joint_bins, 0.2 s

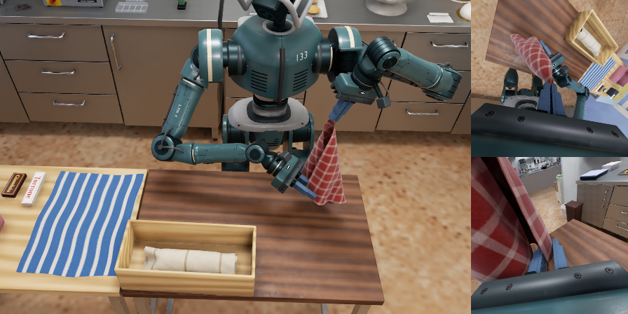R joints 38 29 -68 119 -163 39 32, 422 83 155, 52 78 -35, 83 -56 0, 14. L joints 101 42 -61 106 -61 101 -95, 376 113 415, -3 -38 -93, 19 -91 36, 1. Torso joints 472. Base. Camera 1245 -200 1171, -69 4 -72, 5 100 1

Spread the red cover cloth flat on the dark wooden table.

127 128 129 128 128 128 127 33 128 128 128 128 128 128 128 1 128 128 128 128
